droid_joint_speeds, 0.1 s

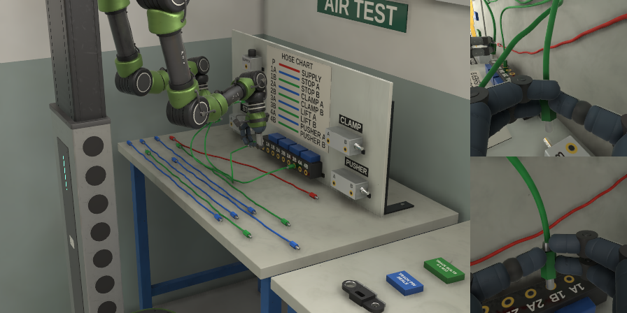R joints -26 8 91 -16 -104 -69, 472 -2 948, -1 40 -92, -4 92 40, 4, tips 0 -10 128, 12 9 130, -12 12 131. L joints 25 6 87 15 -99 -115, 467 257 963, 0 -82 -57, 3 57 -82, 0, tips 0 8 128, 12 0 126, -12 -12 132. Torso joints 791. Base. Camera -659 -2025 1776, 44 83 -35, 88 -47 -1

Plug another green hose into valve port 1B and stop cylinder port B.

[0.03, 0.36, -0.85, 0.04, 0.47, 0.12, 1.00, 0.000, 0.010, -0.005, 0.000, -0.010, -0.005, 0.000, 0.000, 0.000, -0.12, 0.35, -0.78, 0.01, 0.46, 0.01, 1.00, 0.000, -0.011, -0.010, 0.000, 0.000, 0.000, 0.000, 0.000, 0.000, 0.000, 0.000, 0.000, 0.00]
